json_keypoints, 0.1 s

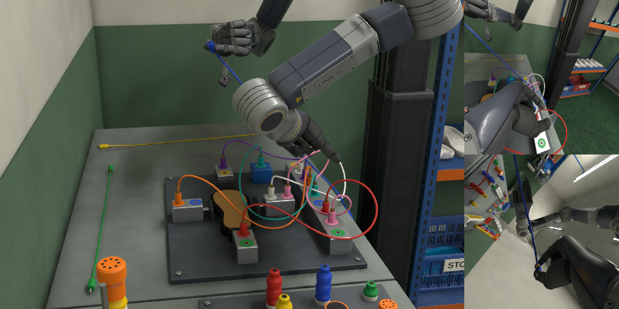R 388 205 374, 65 74 15, -76 65 7, 2, tips 15 35 124, 16 59 125, 7 45 63, -10 43 56, -22 42 51. L 195 408 211, -72 -2 -70, 0 100 -2, 11, tips 15 -28 124, 15 -65 126, 6 -44 74, -10 -40 66, -21 -39 59. Base. Camera 505 1318 593, -13 -92 -38, -99 14 0
{"right": {"points": [309.4, 115.6, 356.4, 396.1, 197.6, 373.2, 379.4, 212.0, 374.7], "thumb": [14.8, 34.8, 124.2], "index": [15.7, 58.6, 125.3], "middle": [6.6, 45.1, 62.5], "ring": [-10.1, 42.7, 55.8], "little": [-22.1, 41.7, 50.5]}, "left": {"points": [280.5, 409.9, 295.3, 194.5, 423.7, 211.2, 194.6, 392.5, 211.8], "thumb": [15.4, -28.3, 124.4], "index": [15.2, -65.0, 125.7], "middle": [6.3, -43.9, 74.2], "ring": [-10.2, -39.9, 65.9], "little": [-21.1, -39.2, 59.5]}, "base": [0.0, 0.0, 0.000]}

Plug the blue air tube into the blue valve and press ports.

{"right": {"points": [312.6, 113.0, 375.9, 394.2, 198.4, 399.5, 378.2, 210.8, 400.8], "thumb": [16.3, 48.8, 119.7], "index": [17.8, 44.6, 120.9], "middle": [6.6, 45.1, 63.4], "ring": [-10.2, 42.9, 55.7], "little": [-21.8, 41.7, 50.4]}, "left": {"points": [280.5, 409.9, 295.2, 194.6, 423.4, 211.1, 194.7, 392.7, 211.7], "index": [15.0, -65.0, 125.7], "middle": [6.2, -43.5, 73.9], "ring": [-10.2, -39.9, 65.8], "little": [-21.1, -39.3, 59.1]}}
